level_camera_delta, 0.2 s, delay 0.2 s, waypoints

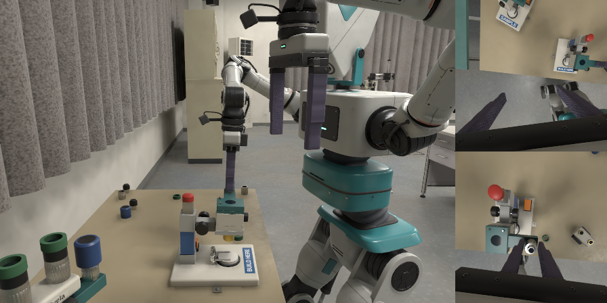R 6 322 905, -4 100 -1, 4 1 100, 35. L 117 106 565, 0 100 0, -27 0 96, 128. Base. Camera 1284, 0 24 97, 100 0 0

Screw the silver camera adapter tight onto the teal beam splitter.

R500500500505401500500 L500500500 B500500500
